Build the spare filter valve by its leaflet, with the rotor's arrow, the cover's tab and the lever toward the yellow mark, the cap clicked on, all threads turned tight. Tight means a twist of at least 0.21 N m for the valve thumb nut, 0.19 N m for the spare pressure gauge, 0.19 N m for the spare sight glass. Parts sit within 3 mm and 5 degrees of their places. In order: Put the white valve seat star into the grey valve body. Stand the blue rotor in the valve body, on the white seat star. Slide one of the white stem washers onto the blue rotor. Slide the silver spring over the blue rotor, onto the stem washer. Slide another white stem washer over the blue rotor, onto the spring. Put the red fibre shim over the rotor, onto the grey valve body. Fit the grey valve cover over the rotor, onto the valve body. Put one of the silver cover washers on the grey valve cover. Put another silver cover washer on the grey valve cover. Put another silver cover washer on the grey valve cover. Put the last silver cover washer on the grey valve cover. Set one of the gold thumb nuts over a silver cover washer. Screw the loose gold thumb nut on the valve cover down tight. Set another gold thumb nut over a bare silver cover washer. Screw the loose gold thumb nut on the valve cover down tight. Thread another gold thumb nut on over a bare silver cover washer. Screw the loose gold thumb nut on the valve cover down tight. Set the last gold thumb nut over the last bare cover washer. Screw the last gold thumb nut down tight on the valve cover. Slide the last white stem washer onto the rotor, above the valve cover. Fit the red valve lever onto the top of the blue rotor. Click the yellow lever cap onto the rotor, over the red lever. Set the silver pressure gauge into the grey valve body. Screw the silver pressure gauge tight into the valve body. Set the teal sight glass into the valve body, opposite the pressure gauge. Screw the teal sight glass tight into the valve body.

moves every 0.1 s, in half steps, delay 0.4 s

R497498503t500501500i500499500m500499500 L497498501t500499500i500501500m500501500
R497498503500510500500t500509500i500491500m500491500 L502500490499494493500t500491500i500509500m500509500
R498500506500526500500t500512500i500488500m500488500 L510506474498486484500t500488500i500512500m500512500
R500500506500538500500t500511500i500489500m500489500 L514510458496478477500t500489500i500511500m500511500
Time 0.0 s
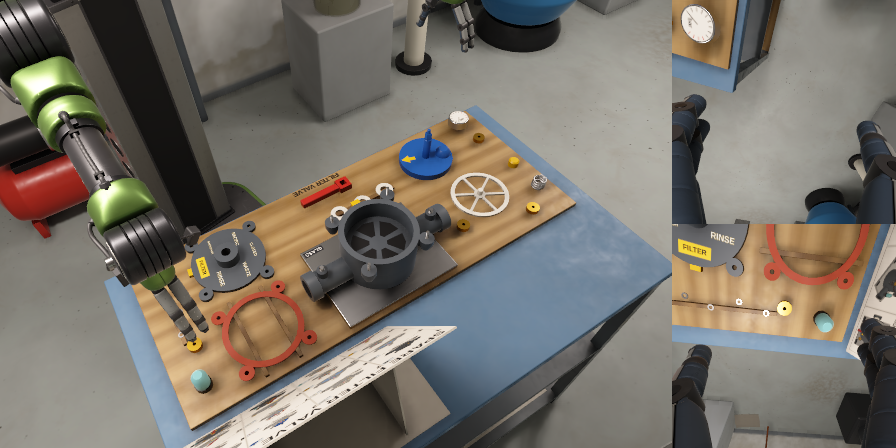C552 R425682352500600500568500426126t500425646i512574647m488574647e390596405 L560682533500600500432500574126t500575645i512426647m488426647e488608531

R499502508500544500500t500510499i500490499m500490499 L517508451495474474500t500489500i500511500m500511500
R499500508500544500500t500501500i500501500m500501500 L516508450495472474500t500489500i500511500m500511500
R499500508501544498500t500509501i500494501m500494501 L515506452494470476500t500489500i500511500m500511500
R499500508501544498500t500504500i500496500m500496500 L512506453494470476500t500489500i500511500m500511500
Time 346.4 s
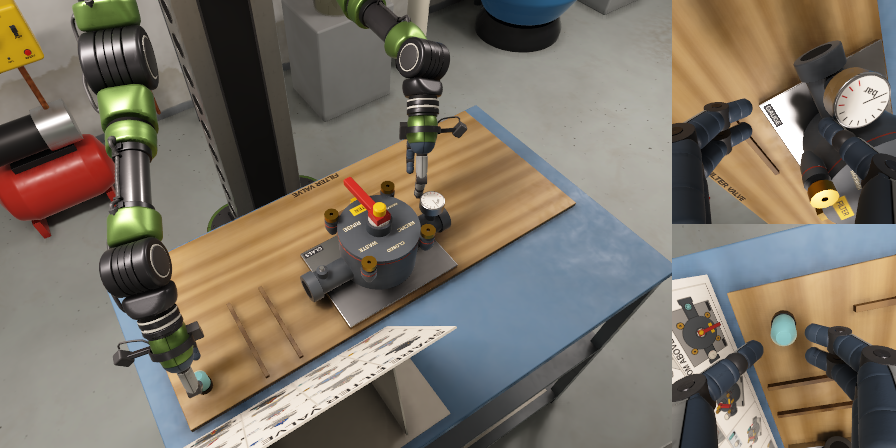C552 R430707332500600501459499591036t500473645i512526647m488526646e409621427 L536698428499599486497486401056t500537645i512465646m488464647e497635529

L457498429t500510501
L426496464t500508501
L417496508
L433498549
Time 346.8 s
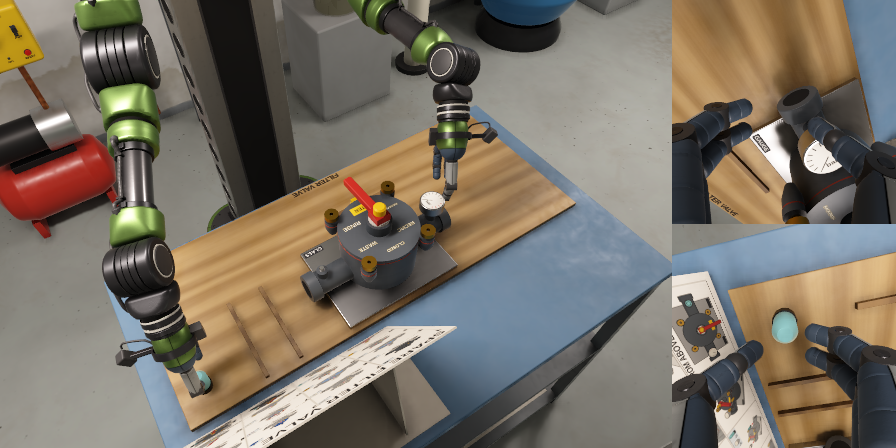C552 R431707332499600500459499591036t500473645i512526647m488526646e409621427 L548698421499599486498486401049t500531645i512465646m488464647e503634520

L461498575
L500500580t500498499
L544502567t500496499
L575502534t500496499
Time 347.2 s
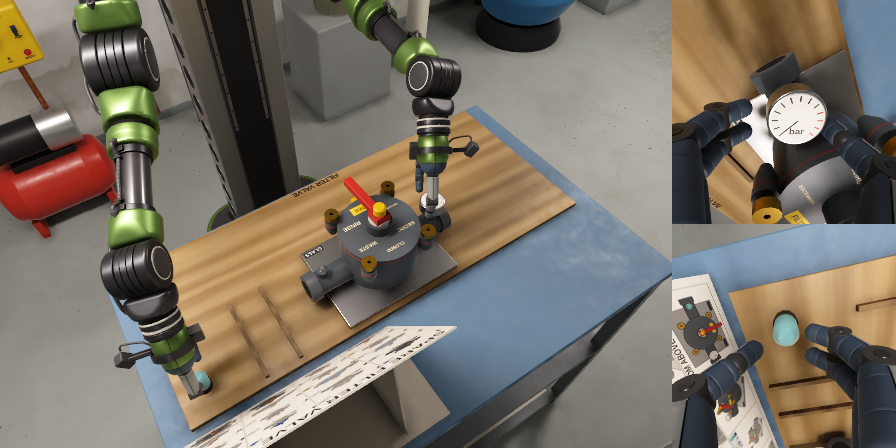C552 R431707331500600501459499591036t500473645i512526647m488526646e409621428 L536698415499599487497487401059t500541646i512465646m488464647e502634518

L591500493t500498500
L577500453
L551500421
L505496412509500499500t500506501
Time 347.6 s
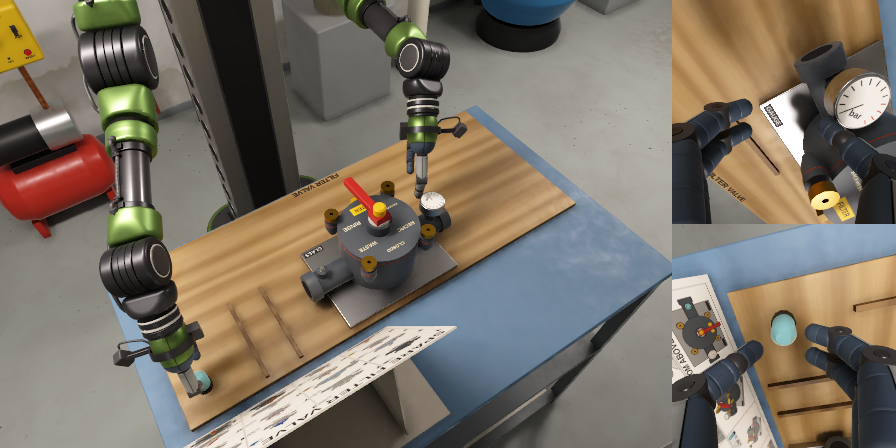C552 R430707332500600501459499591036t500473645i512526647m488526646e409621427 L536698429499599486497486401056t500537645i512465646m488464647e497635529

L456490422522500498500t500506501
L439486448527500498500
L456488476t500501500
Lt500499500
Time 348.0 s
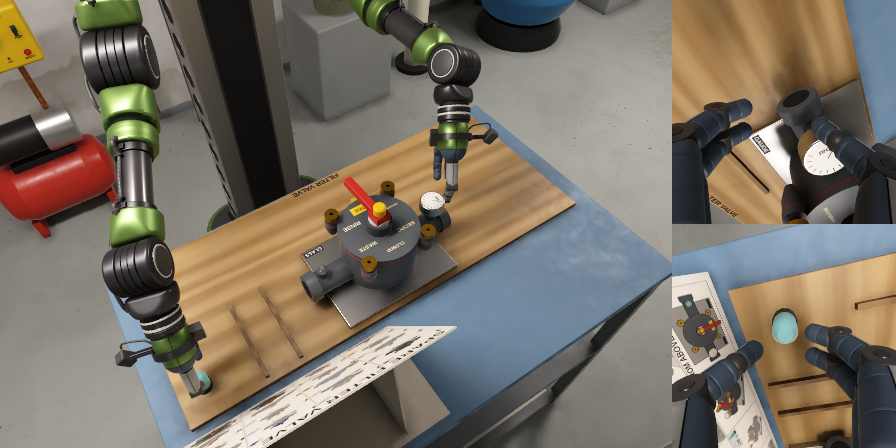C552 R431707331499600501459499591036t500473645i512526647m488526646e409621427 L548699420499599487497487401053t500534645i512465646m488464647e503634520

hold
L504498501500500500500
hold
hold
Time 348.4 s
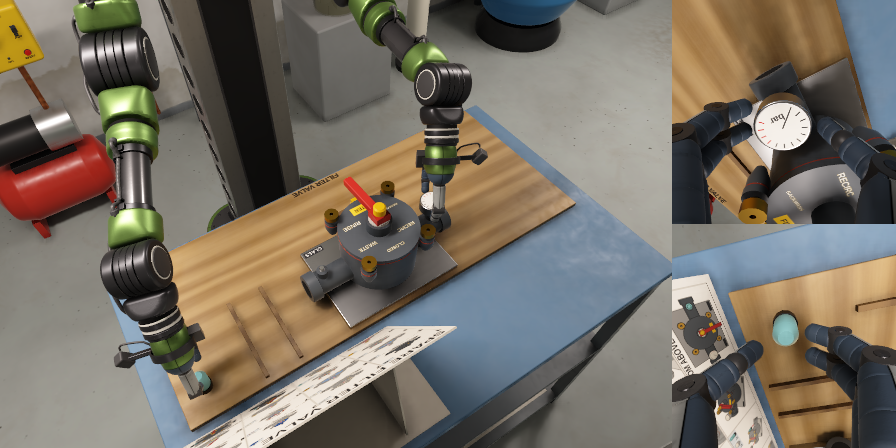C552 R431707331500600501459499591036t500473645i512526647m488526646e409621428 L540697411500600500497500400057t500538646i512465646m488464647e506631509

L473504526485500500500
L449506551471500501500
L451506579473500502500
R500496506498500499500 L477500590
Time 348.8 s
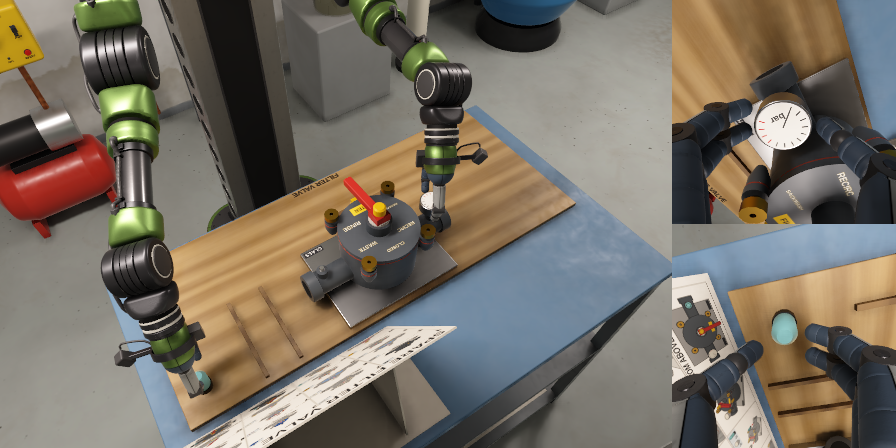C552 R431707332500600501459499591036t500473645i512526647m488526646e409621427 L540697411500600500497500400056t500537646i512465646m488464647e506631508

R500496504 L521500582
L561500559t500495499
L583502514t500496499
L582502473
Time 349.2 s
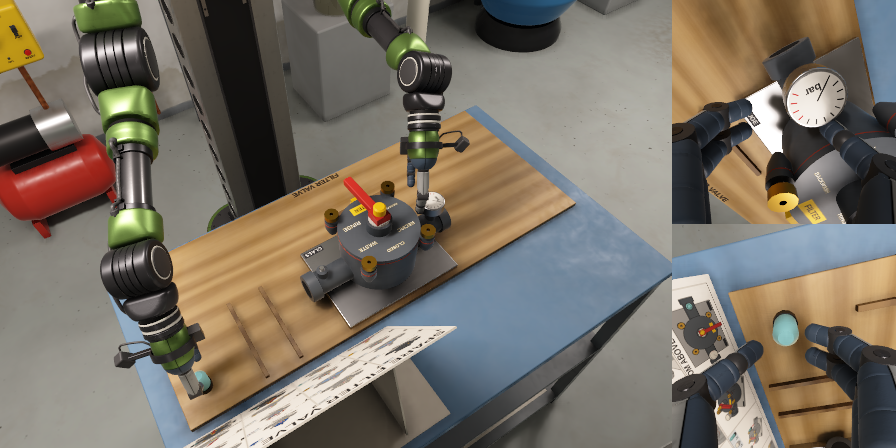C552 R431707331500600501459499591036t500473645i512526647m488526646e409621428 L533698420499599487497487401060t500541646i512465646m488464647e500634521

L557502439t500502500
L525500422t500506501
L478498426t500508501
L439496448t500507501
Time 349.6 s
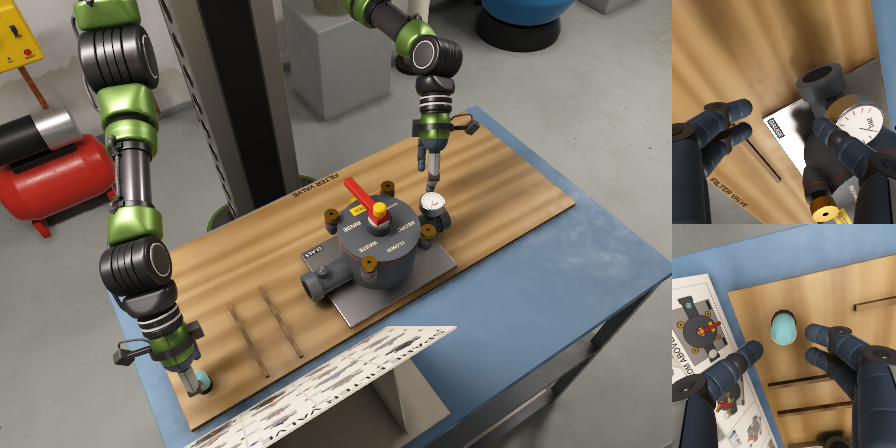C552 R431707332500600500459500591036t500473645i512526647m488526646e409621428 L542698428499599486497486401051t500532645i512465646m488464647e498635528

L420496490t500504501
L423498530t500502501
L448500565t500500501
L478500582t500498500
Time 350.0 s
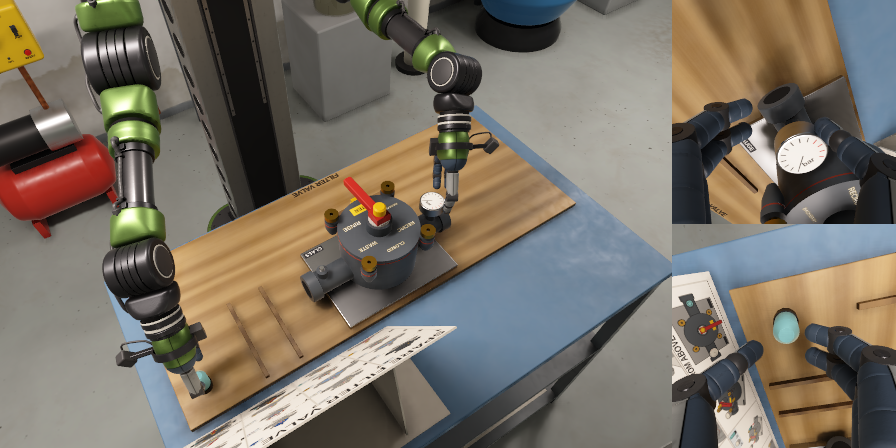C552 R431707331500600500459500591036t500473645i512526647m488526646e409621428 L545698415499599486498486401055t500537645i512465646m488464647e505633516

L523500576t500496499
L561500557t500495499
L585500515t500495499
L588500475
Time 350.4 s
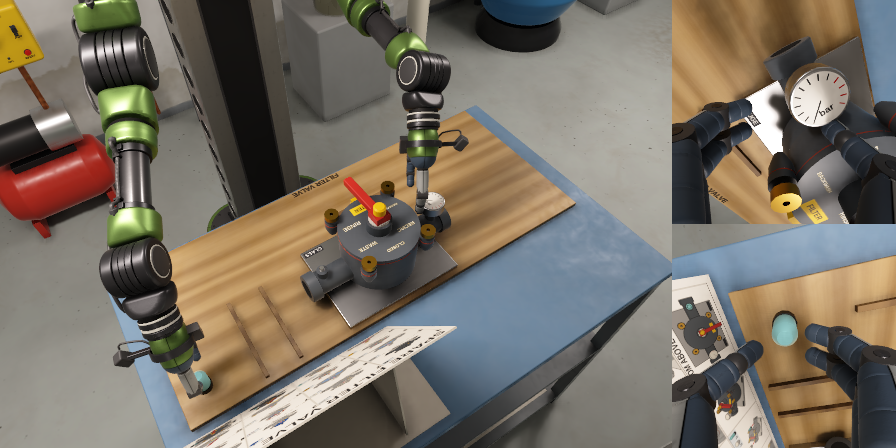C552 R430707331500600500459500591036t500473645i512526647m488526646e409621428 L533698420499599486497486401061t500543646i512465646m488464647e499634522

L564500437t500501500
L530498415503500499500t500504501
L477492418516500498500t500505501
L442486436527500498500t500505501
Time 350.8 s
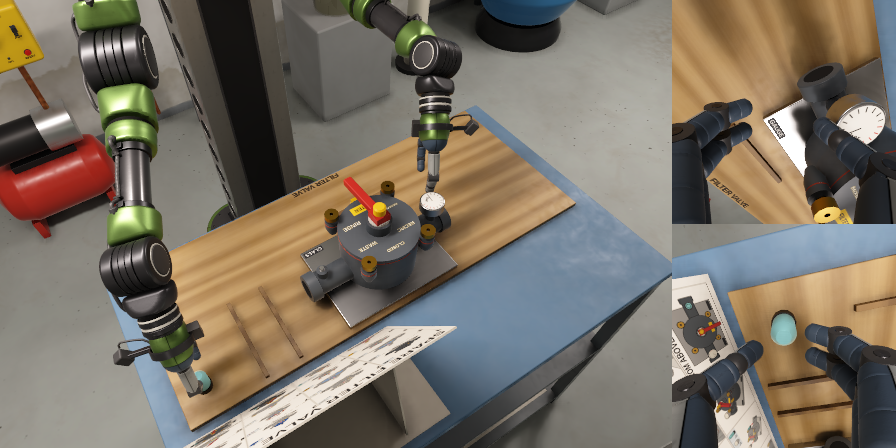C552 R431707332500600500459500591036t500473645i512526647m488526646e409621428 L542698428499599486497486401052t500533645i512465646m488464647e498635528

L446486463525500497500t500502500
L471492486
hold
L501498503
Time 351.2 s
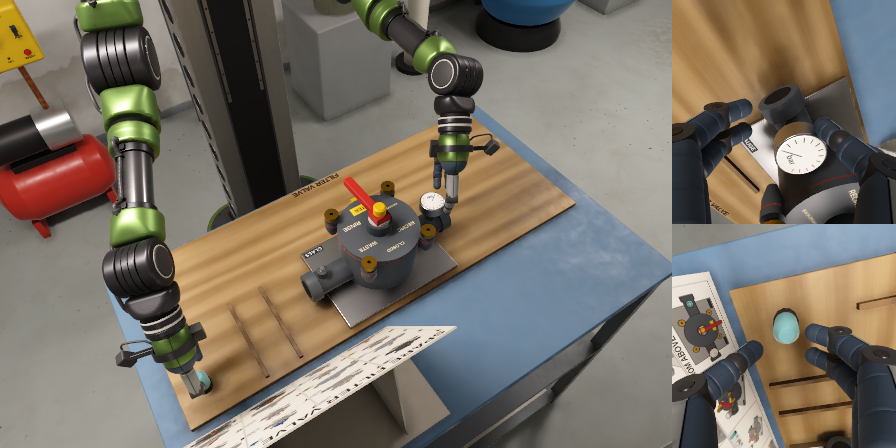C552 R431707331500600500459500591036t500473645i512526647m488526646e409621428 L545698415499600492497492400055t500536646i512465646m488464647e505633514

hold
hold
hold
L473504526484500502500
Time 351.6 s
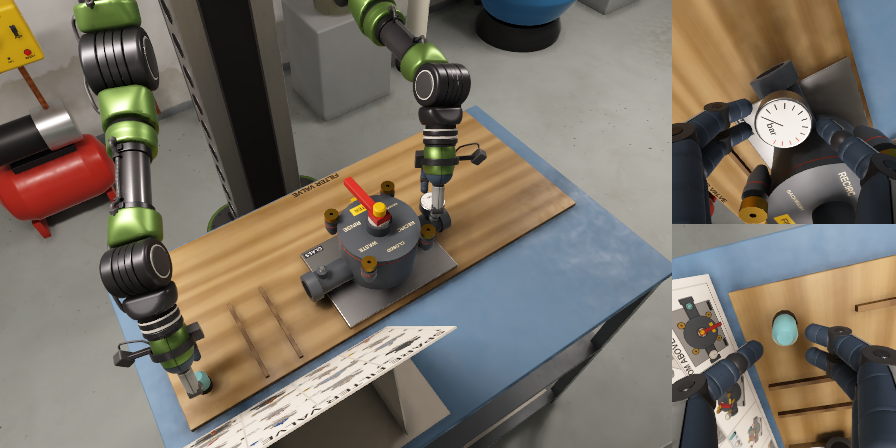C552 R431707331500600500459500591036t500473645i512526647m488526646e409621428 L540697412500600501497501400056t500538645i512465646m488464647e506631508

L449508551471500501500
L451508579474500500500
L477502590485500500500t500499500
L522500580t500496500
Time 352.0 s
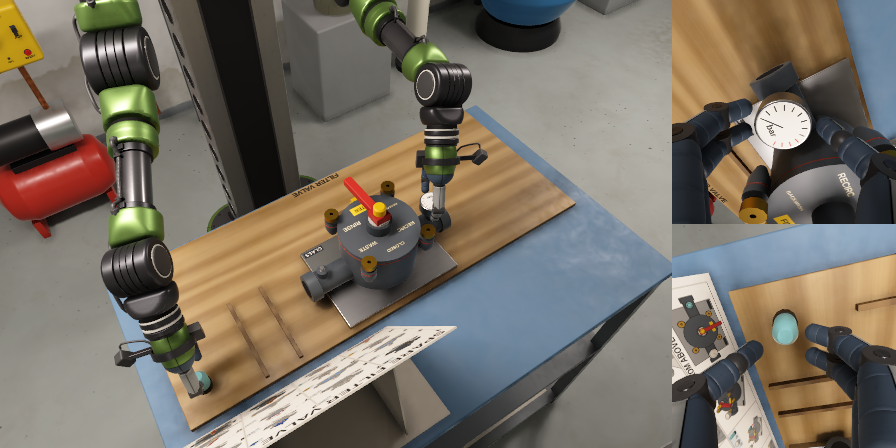C552 R431707331500600500459500591036t500473645i512526647m488526646e409621428 L540697411500600500497500400056t500538645i512465646m488464647e506631508

L561500557t500494500
L585500515
L585502476
L561500438
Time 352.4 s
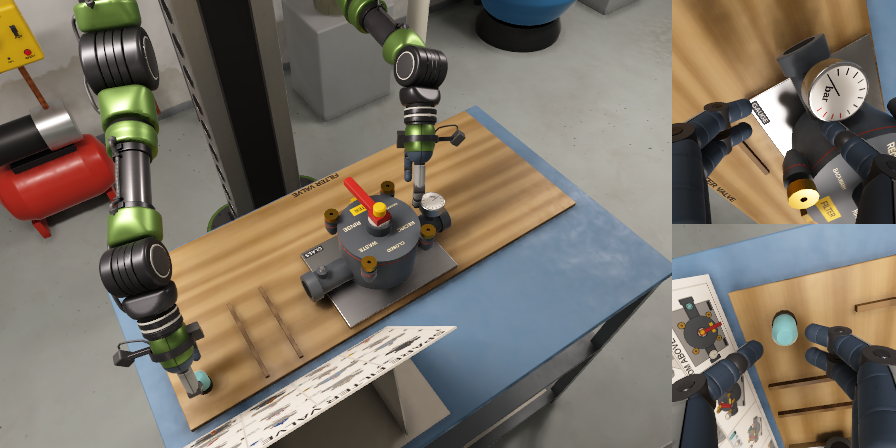C552 R430707332500600500459500591036t500473645i512526647m488526646e409621428 L533698424499599486497486401059t500540646i512465646m488464647e498635525

L526498418503498499500t500504500
L476492419516500498500t500504500
L441488438527500498500t500503500
L443488464524500499500
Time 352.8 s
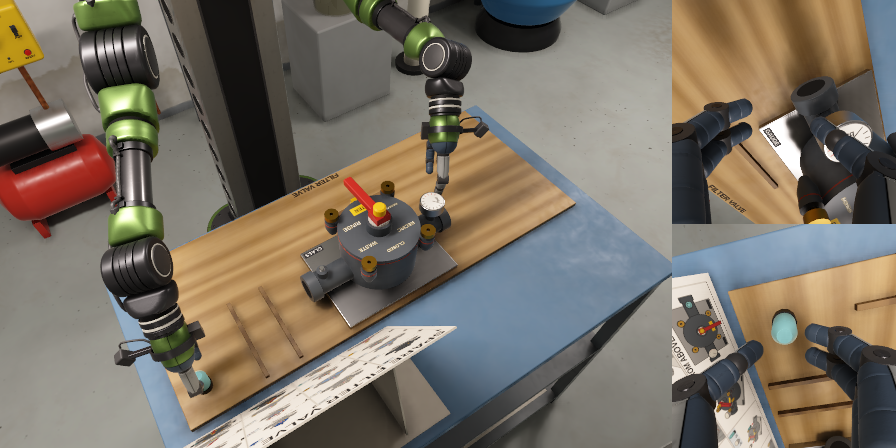C552 R431707332500600500459500591036t500473645i512526647m488526646e409621427 L546698426499599486497486401051t500533645i512465646m488464647e500635525

L468492487513498499500
hold
hold
hold
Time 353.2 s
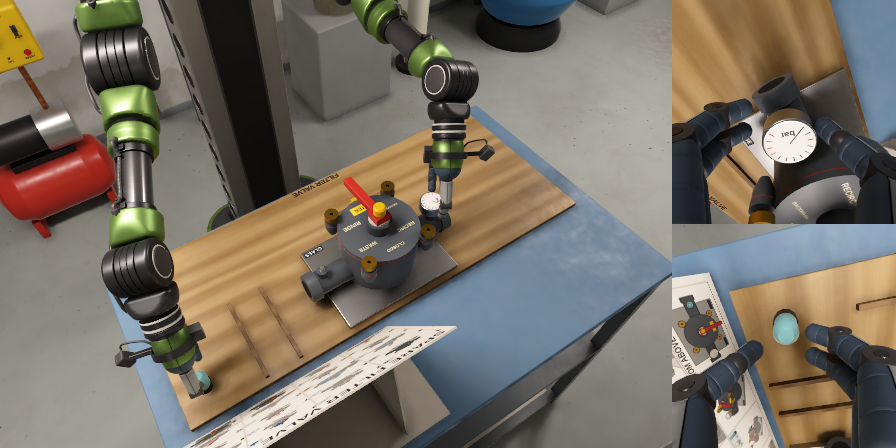C552 R431707331500600500459500591036t500473645i512526647m488526646e409621428 L542697412499600497497497400055t500537645i512465646m488464647e506632511

hold
hold
L473504524485500500500
L452508550471502501500
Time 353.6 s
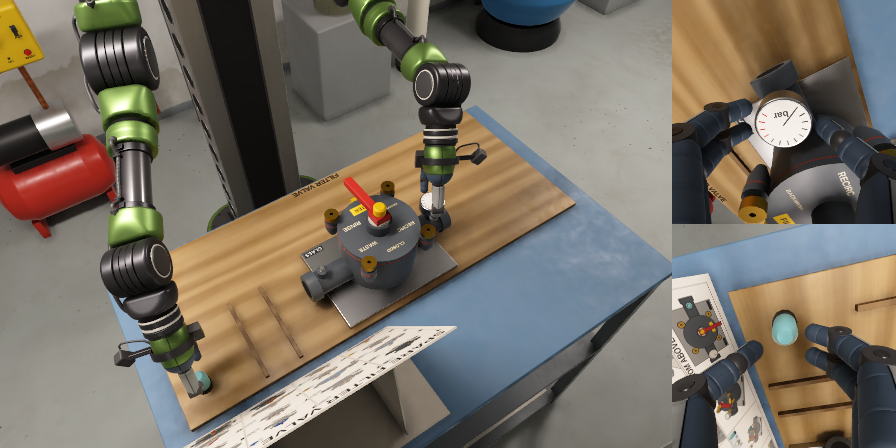C552 R431707332500600500459500591036t500473645i512526647m488526646e409621428 L540697412500600500498500400055t500537645i512465646m488464647e506631508

L451508579473502502500
L477502590485500500500
L520500584
L562500561t500495500
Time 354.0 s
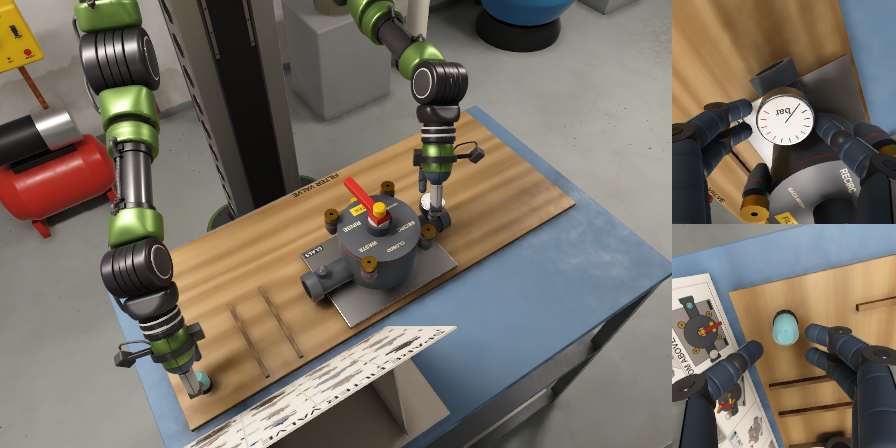C552 R431707331500600500459500591036t500473645i512526647m488526646e409621428 L537698413500600496498496400055t500537645i512465646m488464647e505632510

L584500516
L586502474t500499500
L560502436
L525498415503500499500t500503500
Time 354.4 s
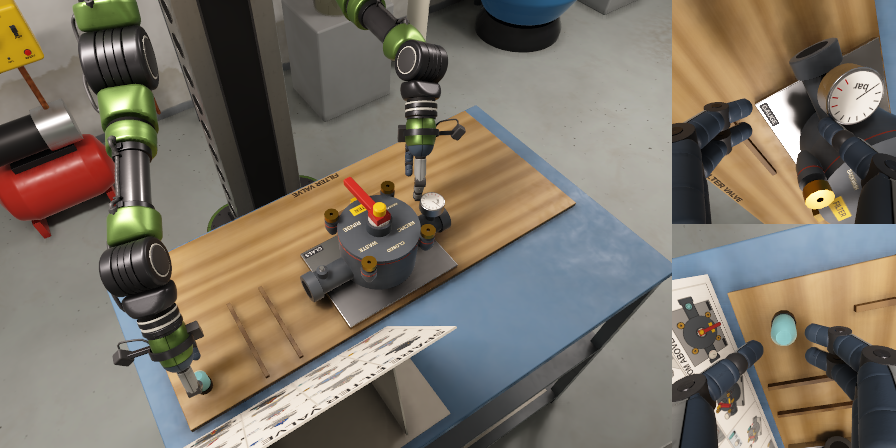C552 R430707332500600500459500591036t500473645i512526647m488526646e409621428 L534698427499599486497486401056t500538645i512465646m488464647e497635528

L474492419515500500500t500503500
L440486439527500498500
L445486465524500499500
L468492487t500501500
